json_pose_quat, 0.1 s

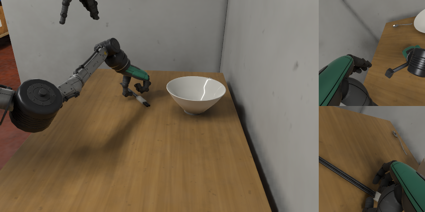R 720 -160 5, 0 -1 -100, 99 -17 0, 17, tips 17 24 106, 17 69 108, 6 43 74, -10 40 66, -22 39 60. L 593 -37 278, 0 0 -100, -100 0 0, 96, tips 15 12 123, 21 -106 124, 4 -106 125, -13 -107 122, -28 -104 102. Camera 169 -911 462, 58 66 -47, 75 -66 1
{"right": {"position": [0.720, -0.160, 0.005], "rotation": [0.002, 0.765, 0.644, -0.005], "gripper": 0.017, "thumb": [0.017, 0.024, 0.106], "index": [0.017, 0.069, 0.108], "middle": [0.006, 0.043, 0.074], "ring": [-0.010, 0.040, 0.066], "little": [-0.022, 0.039, 0.060]}, "left": {"position": [0.593, -0.037, 0.278], "rotation": [0.000, 0.707, -0.707, 0.000], "gripper": 0.096, "thumb": [0.015, 0.012, 0.123], "index": [0.021, -0.106, 0.124], "middle": [0.004, -0.106, 0.125], "ring": [-0.013, -0.107, 0.122], "little": [-0.028, -0.104, 0.102]}}

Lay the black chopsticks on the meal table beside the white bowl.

{"right": {"position": [0.720, -0.160, -0.007], "rotation": [0.003, 0.765, 0.644, -0.004], "thumb": [0.017, 0.025, 0.107], "index": [0.017, 0.070, 0.107], "middle": [0.006, 0.044, 0.075], "little": [-0.021, 0.039, 0.060]}}
